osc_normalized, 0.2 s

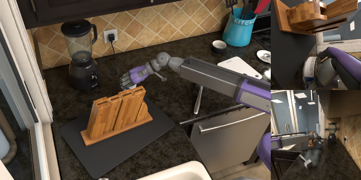R 666 622 92, 53 38 -75, -45 88 13, 80, tips 15 -3 122, 22 92 122, 4 92 123, -12 87 119, -28 87 105. Camera -325 940 1116, 66 -23 -72, -34 -94 0

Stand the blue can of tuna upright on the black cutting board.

[-0.149, 0.001, -0.013, 0.003, 0.000, 0.172, -0.38, 0.000, 0.000, 0.000, 0.000, 0.000, 0.000, 0.000, 0.000, 0.000, 0.000, 0.000, 0.000, 0.000, 0.000, 0.000]
